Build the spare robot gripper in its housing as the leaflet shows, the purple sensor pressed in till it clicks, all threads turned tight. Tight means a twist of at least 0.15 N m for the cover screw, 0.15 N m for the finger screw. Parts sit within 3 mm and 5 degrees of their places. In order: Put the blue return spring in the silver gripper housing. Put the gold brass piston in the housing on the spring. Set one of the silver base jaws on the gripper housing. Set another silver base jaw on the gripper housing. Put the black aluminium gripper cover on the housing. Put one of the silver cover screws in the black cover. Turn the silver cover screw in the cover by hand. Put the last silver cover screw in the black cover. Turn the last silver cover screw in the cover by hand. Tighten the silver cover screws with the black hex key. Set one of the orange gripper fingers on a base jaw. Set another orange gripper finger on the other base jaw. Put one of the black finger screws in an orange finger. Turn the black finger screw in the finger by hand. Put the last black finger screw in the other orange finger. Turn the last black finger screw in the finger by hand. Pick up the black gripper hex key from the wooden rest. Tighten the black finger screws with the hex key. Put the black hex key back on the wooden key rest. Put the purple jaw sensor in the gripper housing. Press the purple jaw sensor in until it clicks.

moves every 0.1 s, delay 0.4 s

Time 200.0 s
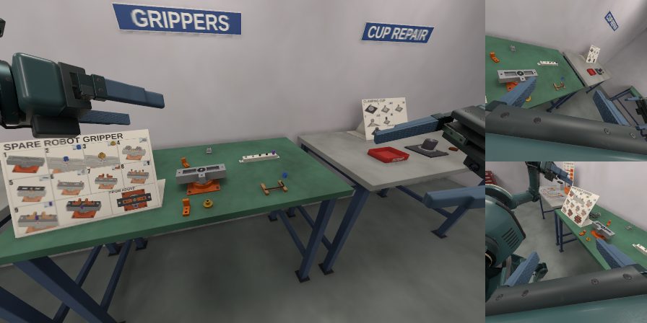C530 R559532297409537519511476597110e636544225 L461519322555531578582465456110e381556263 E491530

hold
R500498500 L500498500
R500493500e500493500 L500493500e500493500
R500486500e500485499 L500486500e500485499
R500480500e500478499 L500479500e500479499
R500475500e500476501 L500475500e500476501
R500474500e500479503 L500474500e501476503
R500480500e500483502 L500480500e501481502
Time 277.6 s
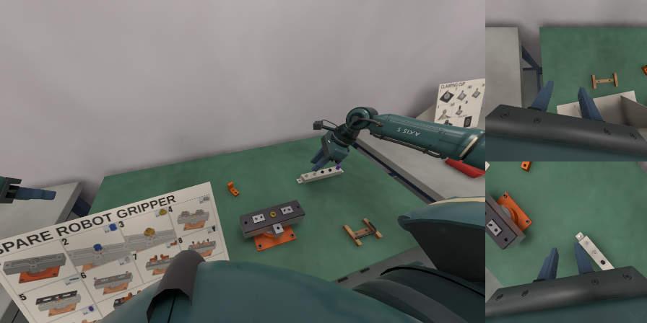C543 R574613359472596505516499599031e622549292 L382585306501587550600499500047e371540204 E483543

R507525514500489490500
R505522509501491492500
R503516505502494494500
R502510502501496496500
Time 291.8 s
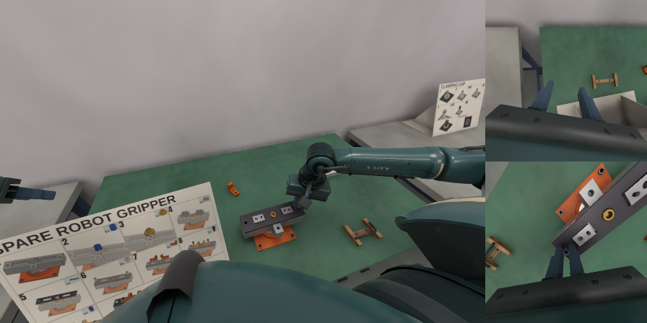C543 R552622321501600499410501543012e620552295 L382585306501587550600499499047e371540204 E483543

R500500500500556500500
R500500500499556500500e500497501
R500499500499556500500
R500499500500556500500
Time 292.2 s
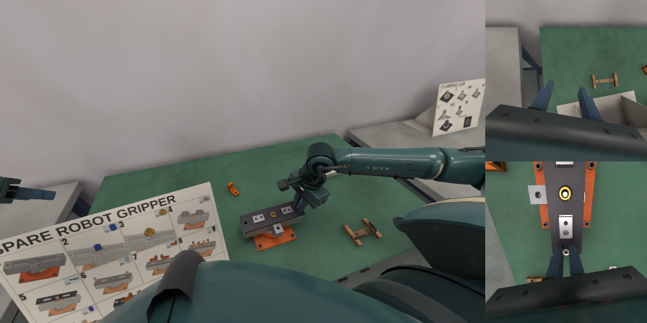C543 R552623321501600499472501596012e620552294 L382585306501587550600499499047e371540204 E483543

R500499500500556500500
R500499500500556500500
R500499500499556500500
R500499500499556500500
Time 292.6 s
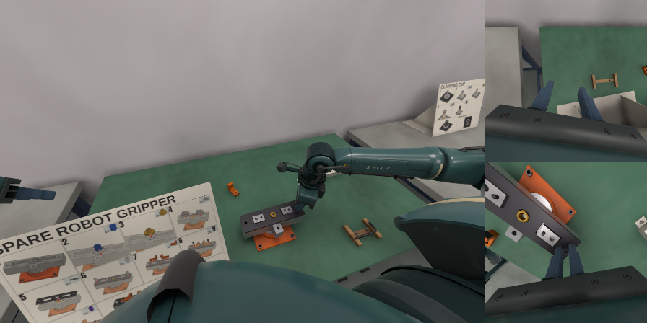C543 R552623321501600499552501585012e620552294 L382585306501587550600499500047e371540204 E483543

R500499500500556500500
R500499500500556500500
R500499500499556500500e500497501
R500499500499556500500
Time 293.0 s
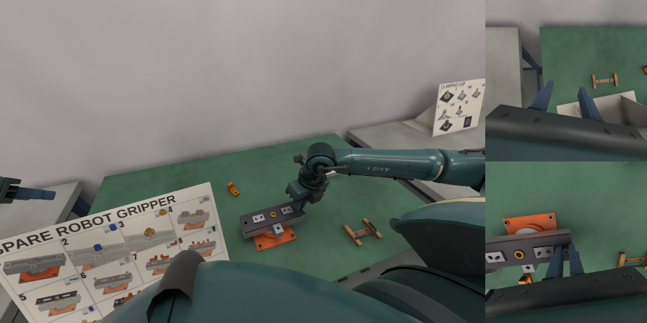C543 R552623321500600499598500519012e620553294 L382585306501587550600499499047e371540204 E483543

R500499500500556500500
R500499500500556499500
R500499500499556500500
R500499500499552500500
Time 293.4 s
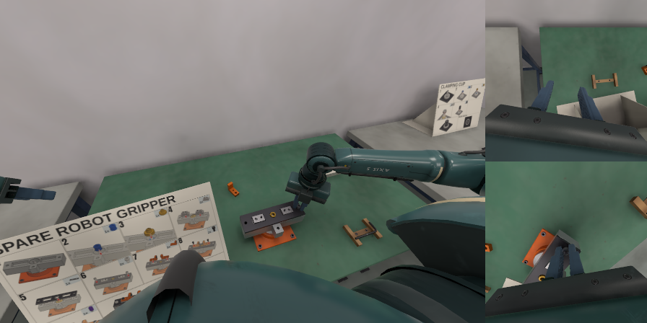C543 R553623321500600499580499440012e620553294 L382585306501587550600499500047e371540204 E483543

R500499500500533500500
R500499500500512500500
hold
hold
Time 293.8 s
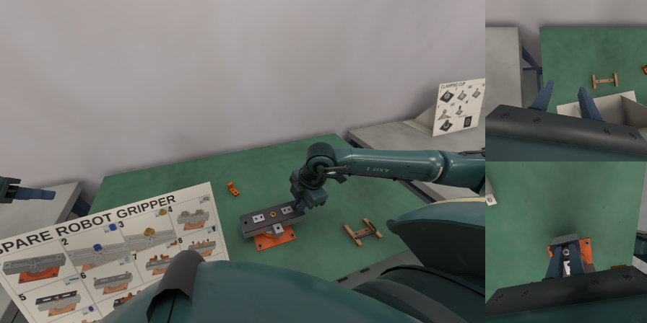C543 R553623321500600499510499400012e620554293 L382585306501587550600499499047e371540204 E483543

R499499500500477500510
R500499500500454500507
R500500500500445500500
R500500500501444500500e500496501
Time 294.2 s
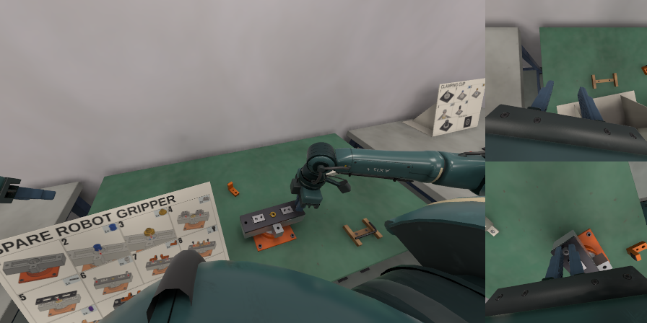C543 R553623321500600499490499401012e620554293 L382585306501587550600499499047e371540204 E483543

R500500499501444500500
R500500500500444500500
R500501500500444500500
R500500500501444500500
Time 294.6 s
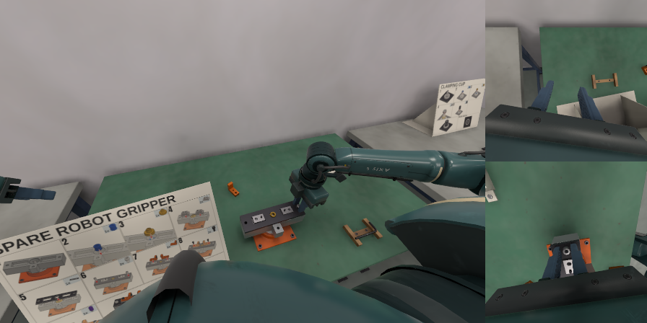C543 R552622321500600499551499414019e620554294 L382585306501587550600499499047e371539204 E483543

R500500499501444500500
R500500500500444500500
R500500500500444500500e499496502
R500500500500444500500
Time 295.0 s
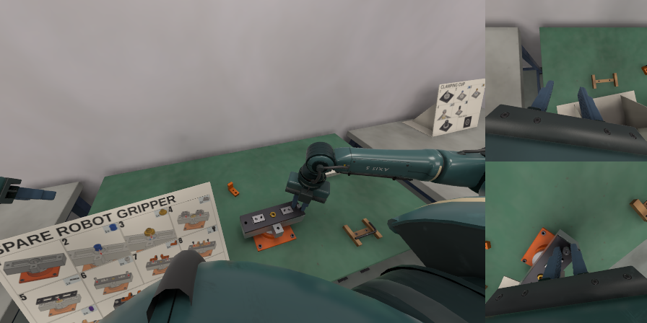C543 R552623321501600499598499481019e620553294 L382585306501587550600499499047e371540204 E483543

R500499500500444500500
R501500500500444500500
R500500500500445500500
R500500500500445500500
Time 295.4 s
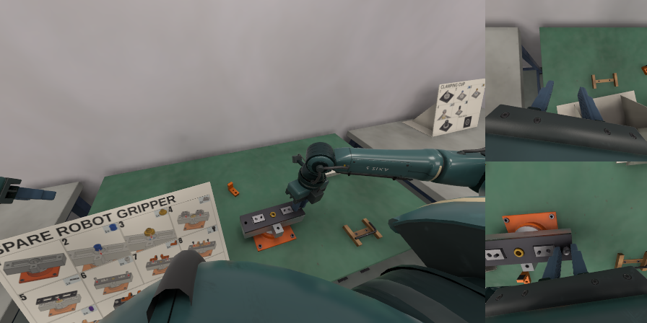C543 R552623321501600499580500560019e619552295 L382585306501587550600499499047e371540204 E483543

R500500500500444501500
R500500500500444501500
R500500500501444500500e500496501
R500500500501444500500
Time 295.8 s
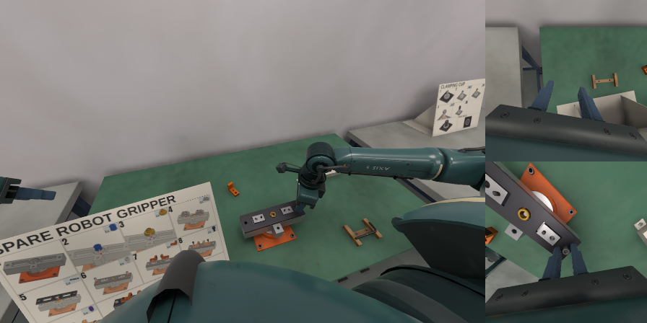C543 R552622321501600499520501598019e619552295 L382585306501587550600499500047e371540204 E483543

R500500500500444500500
R500500500500444500500
R500500500500444500500
R500500500500444500500
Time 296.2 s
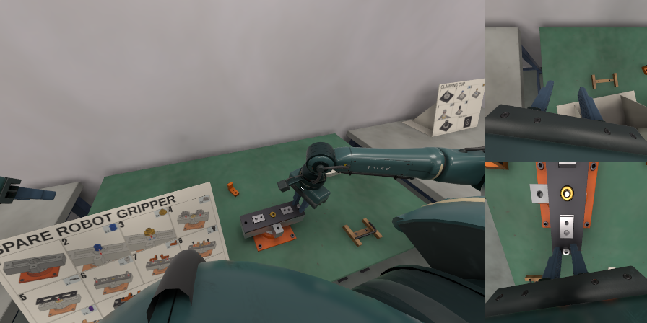C543 R552623321501600499441501581019e620552295 L382585306501587550600499499047e371540204 E483543

R500500500500444500500
R500500500500445500500
R500500500501445500500e500496501
R500500500501452500481
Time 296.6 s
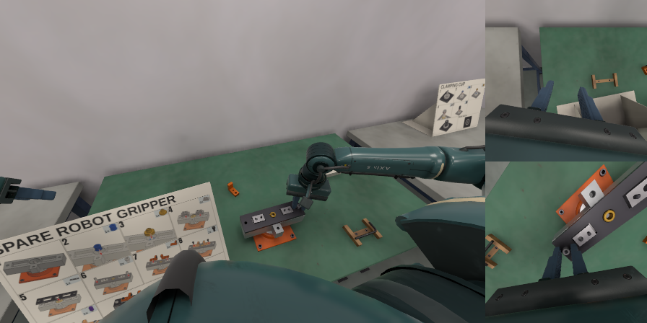C543 R552622321501600499401501511019e620551295 L382585306501587550600499499047e371540204 E483543

R500499501500490500500
R500500500499532500500
R500500500500552500500
R500500500500556500500
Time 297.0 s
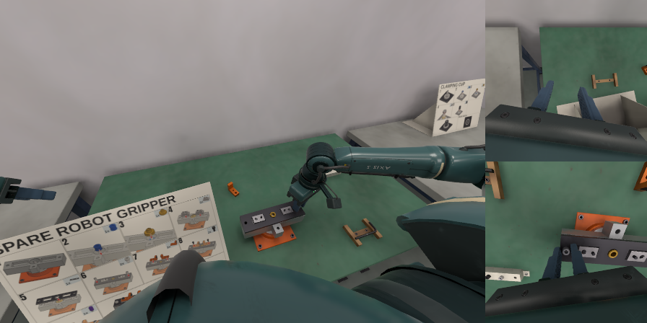C543 R552622321500600500431500427018e620550295 L382585306501587550600499500047e371540204 E483543

R500500500500556500500
R500500500499556500500e501499500
R500500500499556500500
R500500500500556500500
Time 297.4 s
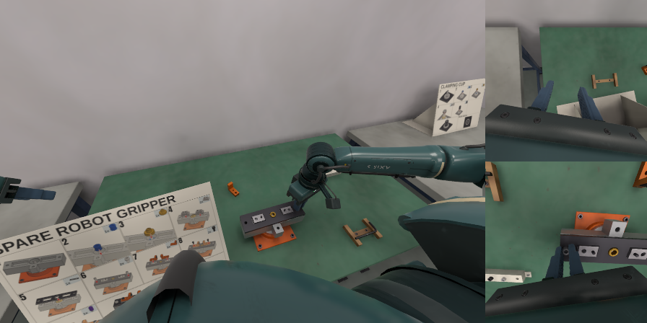C543 R552622321501600500411500454012e619551295 L382585306501587550600499499047e371540204 E483543

R500500500500556500500
R500500500500556500500
R500500500500556500500
R500500500500556500500e499498501
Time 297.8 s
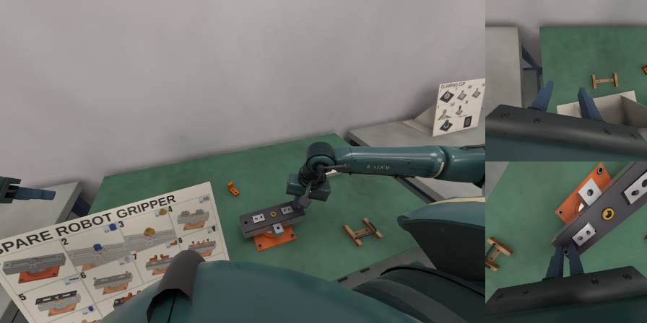C543 R552622321501600499411501545012e619551295 L382585306501587550600499500047e371540204 E483543

R500500500500556500500
R500499500500556500500
R500499500499556500500
R500499500499556500500
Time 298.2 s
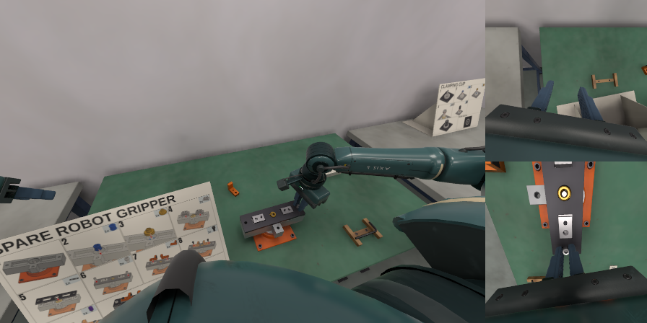C543 R552622321501600499473501596012e619552295 L382585306501587550600499499047e371539204 E483543

R500499500500556500500
R500499500500556500500
R500499500500556500500
R500499500500556500500e500499500
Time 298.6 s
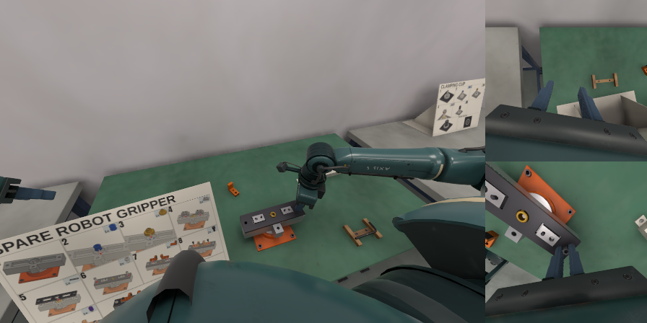C543 R553622321501600499544501590012e620552294 L382585306501587550600499499047e371540204 E483543

R500499500500556500500
R500499500499556500500
R500499500499556500500
R500499500499556500500
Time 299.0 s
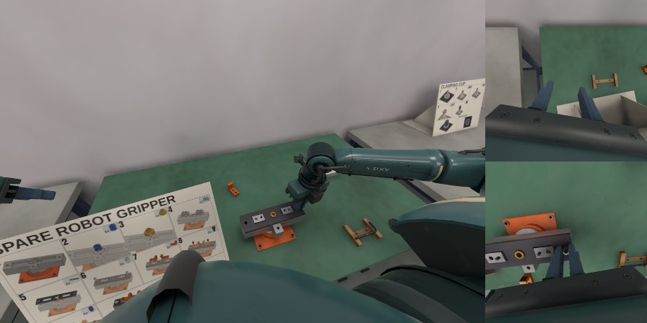C543 R553623321500600499598500517012e620553294 L382585306501587550600499499047e371540204 E483543

R500499500500556500500
R500499500500556500500e500499500
R500499500499556500500
R500499500499552500500
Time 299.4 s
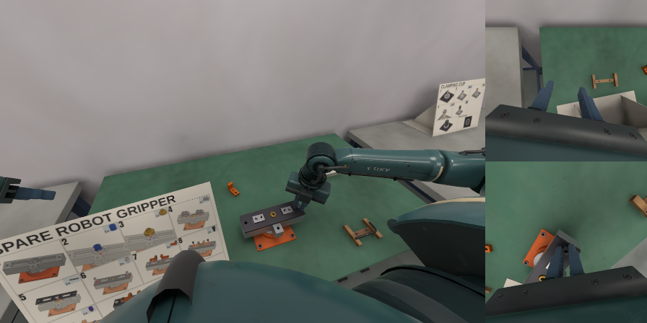C543 R553623321500600499579499439012e620554294 L382585306501587550600499499047e371540204 E483543

R500499500500533500500
R500499500500512500500
hold
hold
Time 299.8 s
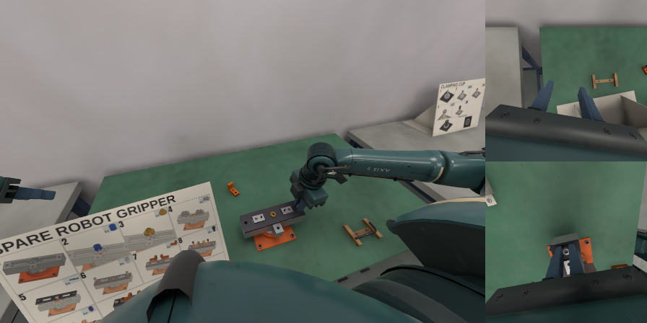C543 R553622321500600499508499400012e620554293 L382585306501587550600499500047e371540204 E483543

R500499500500477500510
R500499500500453500507
R500499500500444500500
R500500500501444500500e499495502
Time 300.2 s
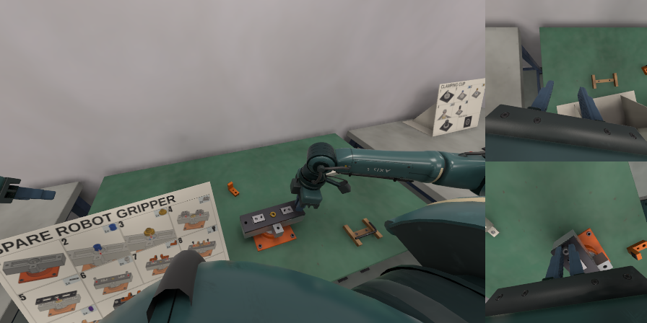C543 R553622321500600499489499401012e620554293 L382585306501587550600499500047e371540204 E483543

R500501499501444500500
R500500500501444500500
R500500500500444500500
R500500500500444500500
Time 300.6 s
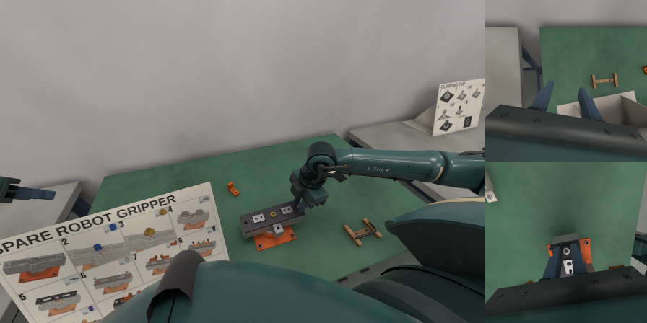C543 R552622321500600499551499414019e620553294 L382585306501587550600499499047e371539204 E483543

R500500500500444500500
R500500500501444500500
R500500500501444500500
R500500500500444500500
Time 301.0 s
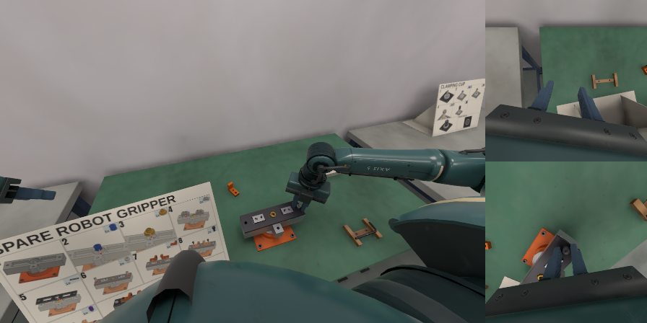C543 R552622321500600499598499480019e620553294 L382585306501587550600499499047e371540204 E483543

R500500500500444500500e499496502
R500500500500444500500
R500500500500444500500
R500500500500444500500
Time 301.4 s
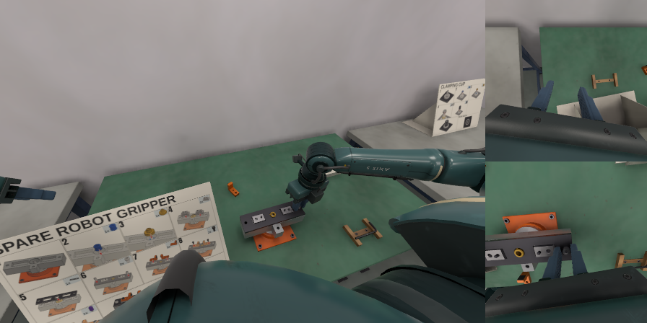C543 R552622321501600499580500559019e620553294 L382585306501587550600499499047e371540204 E483543

R501500500500444501500
R500500500500444501500
R500500500501444500500
R500500500501444500500
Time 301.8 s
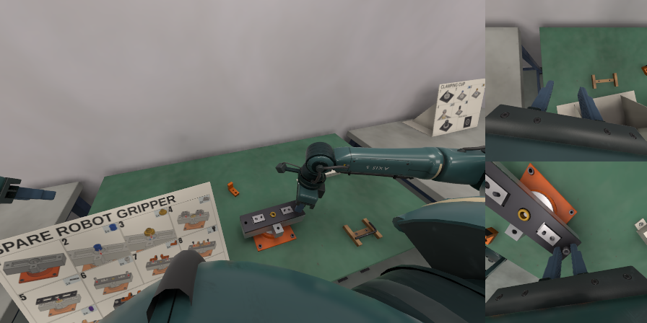C543 R552623321501600499520501598019e619552295 L382585306501587550600499500047e371540204 E483543

R500499500500444500500e500497501
R500499500500444500500
R500500500500444500500
R500501500500444500500
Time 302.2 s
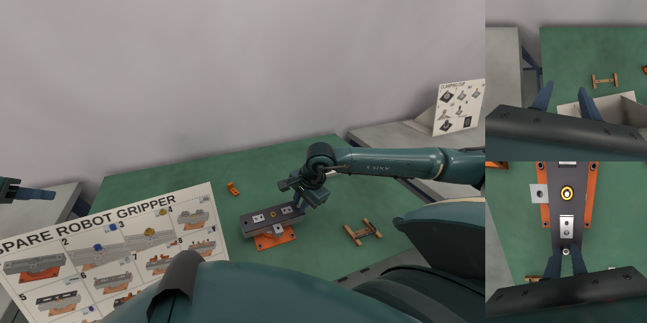C543 R552623321501600499441501581019e620552295 L382585306501587550600499499047e371540204 E483543

R500501500500444500500
R500500500500444500500e500497501
R500500500500444500500
R500500500501452500481
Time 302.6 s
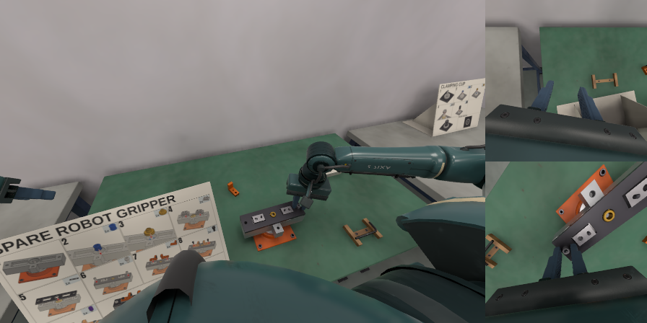C543 R553622321501600499400501500019e620551295 L382585306501587550600499500047e371540204 E483543

R500500500500491500500
R500500500500532500500
R500500500500552500500
R500500500500556500500e499498501
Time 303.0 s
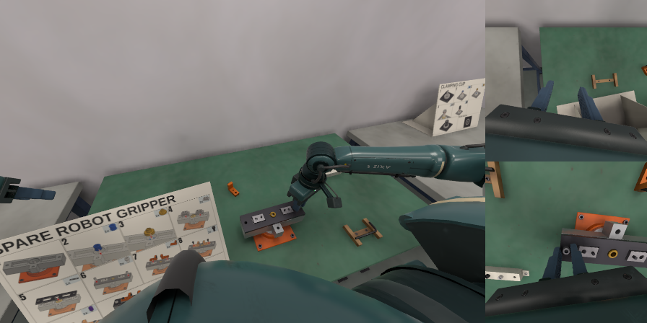C543 R552622321500600499425500433019e619550295 L382585306501587550600499500047e371540204 E483543

R500499500500556500500
R500499500500556500500
R500499500499556500500
R500499500499556500500
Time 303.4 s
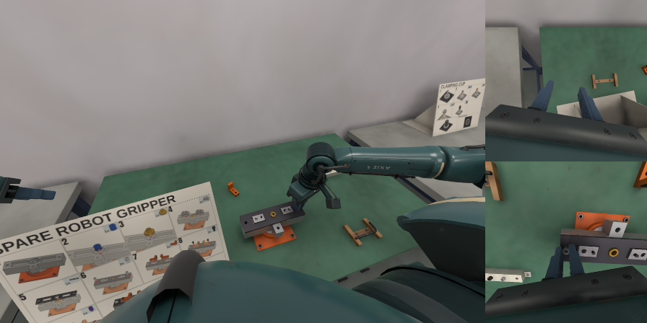C543 R552622321501600499407500463012e619551295 L382585306501587550600499499047e371539204 E483543

R500499500500556500500
R500499500500556500500
R500499500500556500500
R500499500500556500500e500499500
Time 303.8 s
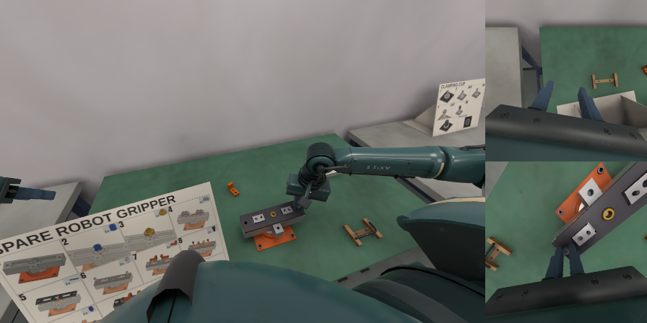C543 R552623321501600499410501544012e619551295 L382585306501587550600499499047e371540204 E483543

R500499500500556500500
R500499500500556500500
R500499500499556500500
R500499500499556500500
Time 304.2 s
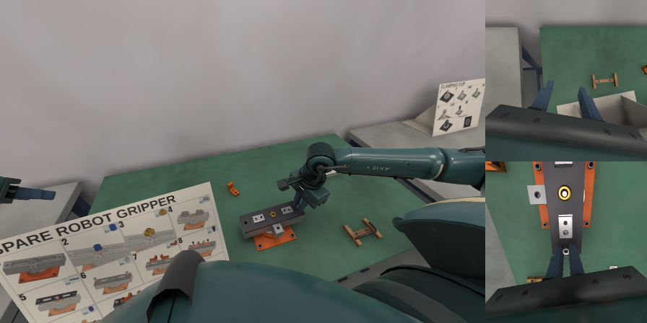C543 R553623321501600499473501596012e620552294 L382585306501587550600499499047e371540204 E483543

R500499500500556500500
R500499500500556500500e499497501
R500499500500556500500
R500499500499556500500
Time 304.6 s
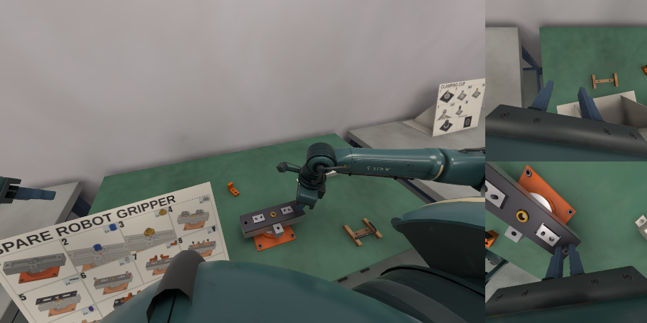C543 R553623321500600499553501585012e620553294 L382585306501587550600499499047e371540204 E483543

R500499500499556500500
R500499500500556500500
R500499500500556499500
R500499500499556500500
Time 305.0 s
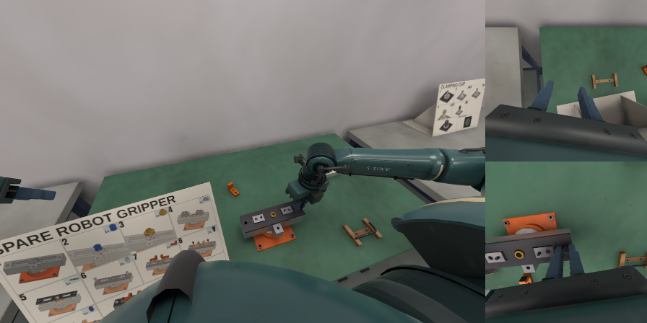C543 R553623321500600499598500518012e620553294 L382585306501587550600499499047e371540204 E483543

R500499500499556500500
R500499500500556500500
R500499500500556500500e499498501
R500499500499552500500
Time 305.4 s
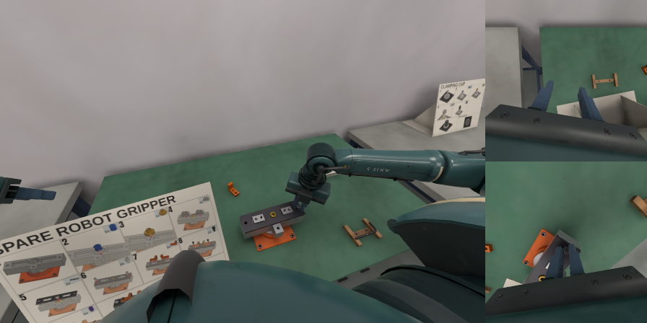C543 R552623321501600499585499448012e620554294 L382585306501587550600499499047e371540204 E483543

R500499500499533500500
hold
R500499500500502500500
hold
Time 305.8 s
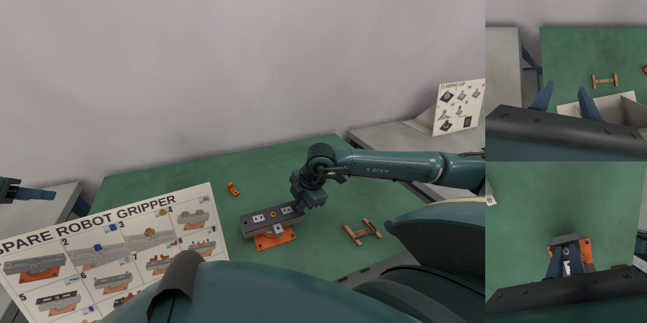C543 R552623321500600500509500400012e620554294 L382585306501587550600499500047e371540204 E483543

hold
R500499500500477500510
R500499500501453500507
R500499500501444500500
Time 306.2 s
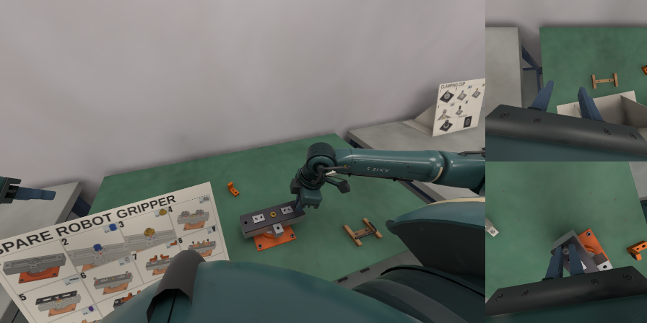C543 R552623321500600499489499401012e620554294 L382585306501587550600499500047e371540204 E483543

R500500500500444500500
R500500500500444500500
R500500500501444500500
R500500499501444500500e500496501
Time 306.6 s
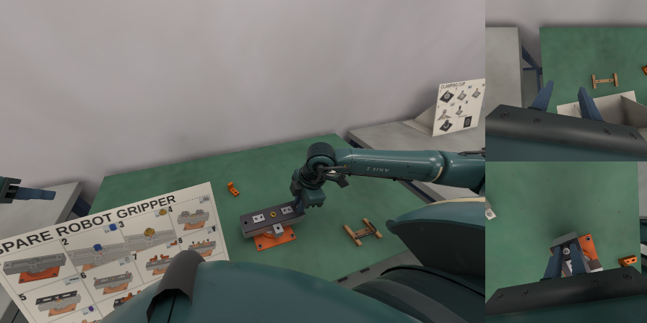C543 R552622321500600499532499405019e620554294 L382585306501587550600499499047e371540204 E483543

R500500499500444500500
R500500500500444500500
R500500500500444500500
R500500500501444500500
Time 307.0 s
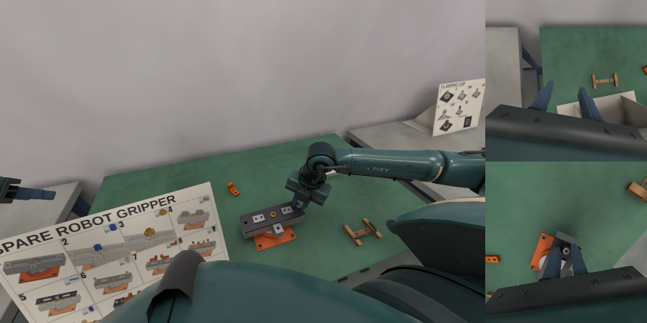C543 R552622321500600499592499461019e620553294 L382585306501587550600499499047e371540204 E483543

R500500500501444500500
R501500500500444500500
R500500500500444500500
R500500500500445500500e499496502
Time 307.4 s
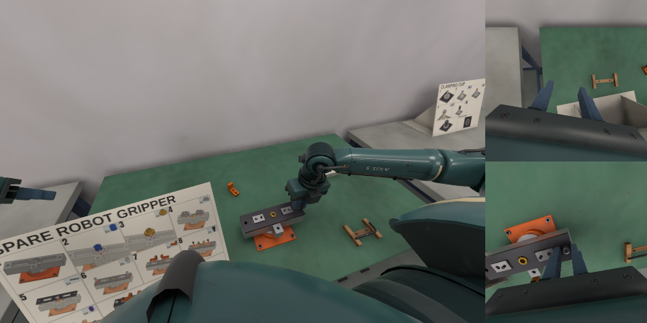C543 R552623321501600499591500542019e620553294 L382585306501587550600499499047e371540204 E483543

R500500500500444500500
R500500501500444500500
R500500500500444500500
R500500500500444500500
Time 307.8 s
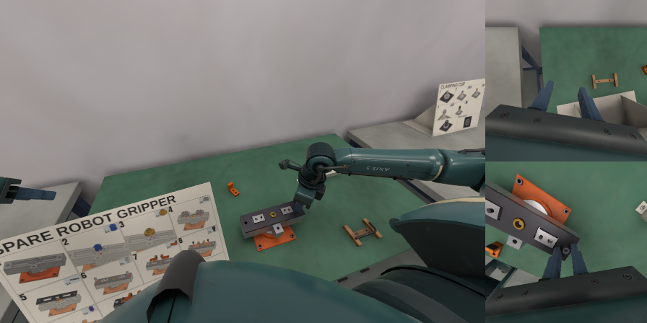C543 R553623321501600499540500592019e620553294 L382585306501587550600499499047e371540204 E483543

R500500500500444500500
R500500500500444500500
R500500500500444501500
R500500500500444501500e501495500
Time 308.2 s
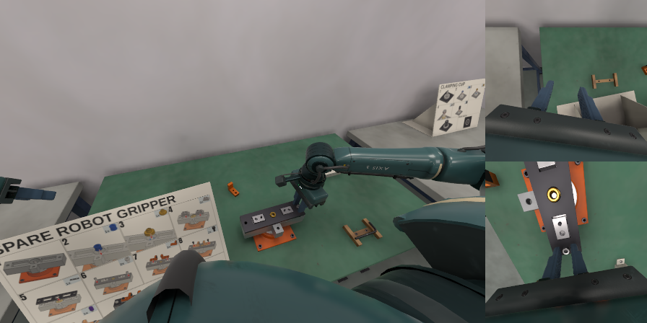C543 R552623321501600499450501586019e619552295 L382585306501587550600499500047e371540204 E483543

R501500500500444500500
R500499500501444500500
R500500500501444500500
R500500500500444500500
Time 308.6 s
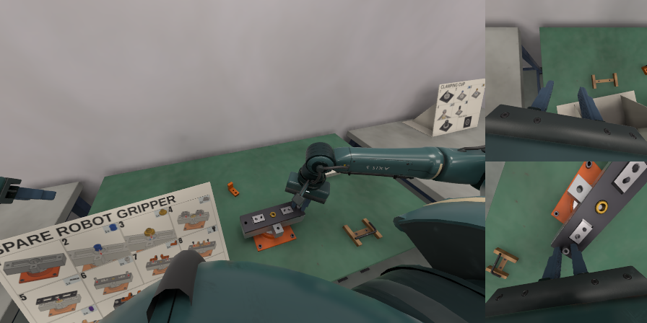C543 R552623321501600499405501531019e620552295 L382585306501587550600499500047e371540204 E483543

R500500500500452500481
R500500500500489500500
R500500500500530500500
R500500500500550500500
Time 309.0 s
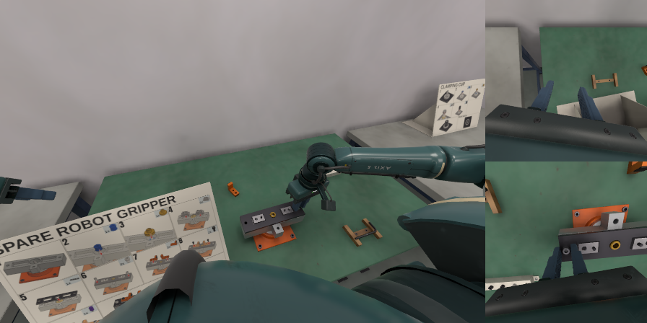C543 R553623321500600500419500442019e620551295 L382585306501587550600499499047e371540204 E483543

R500500500500553500500e499499501
R500500500499553500500
R500500500499553500500
R500500500500553500500
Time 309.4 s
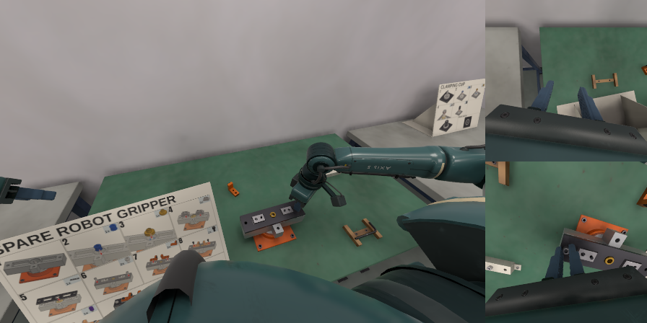C543 R553623321500600499424500435012e620551295 L382585306501587550600499499047e371540204 E483543

R500500500500553500500
R500500500500553500500
R500500500499553500500
R500500500499553500500e498498502
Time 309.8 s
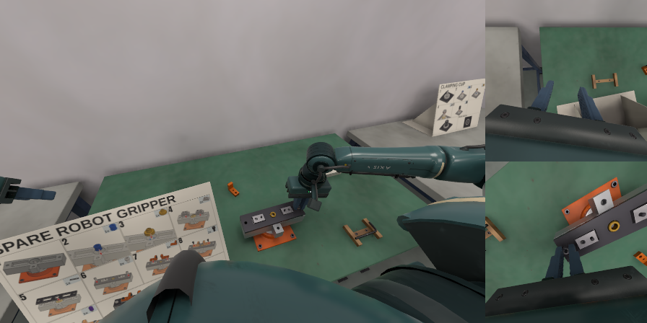C543 R552622321500600499402501519012e620551295 L382585306501587550600499500047e371540204 E483543

R500500500500553500500
R500500500500554500500
R500500500500554500500
R500500500499553500500
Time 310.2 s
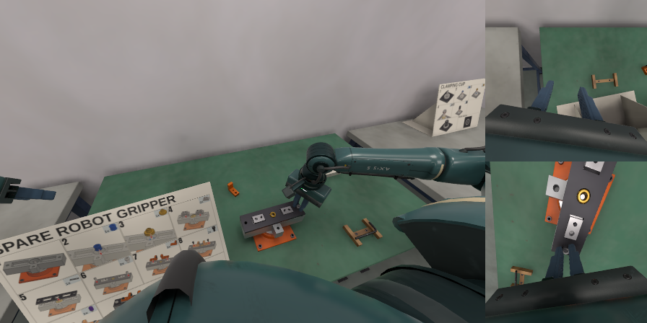C543 R552623321500600499444501583012e620552295 L382585306501587550600499499047e371540204 E483543

R500499500499553500500
R500499500500553500500
R500499500500553500500
R500499500500553500500e499498501
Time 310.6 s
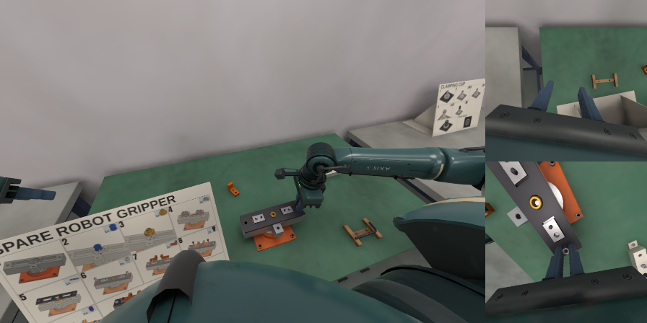C543 R552623321501600499520500598012e620552294 L382585306501587550600499499047e371540204 E483543

R500499500499553500500
R500499500499553500500
R500499500499554500500
R500500500500554499500
